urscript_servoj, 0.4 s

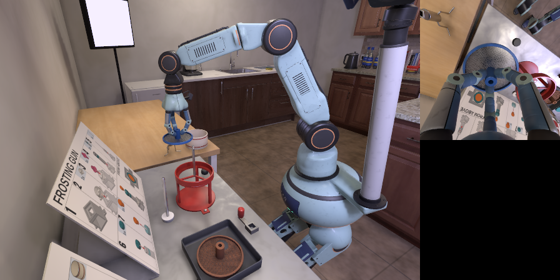R joints 13 14 84 2 72 -120, 478 -111 179, 0 -1 -100, -28 96 -1, 16, tips 0 -15 146, 15 8 146, -14 8 147. Torso joints 190. Base. Camera 492 681 498, -16 -89 -42, -98 18 -2
servoj([0.2322, 0.2364, 1.4689, 0.0345, 1.2527, -2.0978])
rq_move(226)
set_thumb([0.000, -0.015, 0.146])
set_index([0.015, 0.008, 0.146])
set_middle([-0.014, 0.008, 0.147])
set_torso([0.190])
set_base([0.000, 0.000, 0.0000])

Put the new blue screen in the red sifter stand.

servoj([0.1386, 0.1582, 1.3433, 0.0166, 1.4585, -1.9975])
rq_move(253)
set_thumb([0.000, -0.003, 0.140])
set_index([-0.002, -0.001, 0.136])
set_middle([0.004, -0.001, 0.137])
set_base([0.000, 0.000, -0.0002])
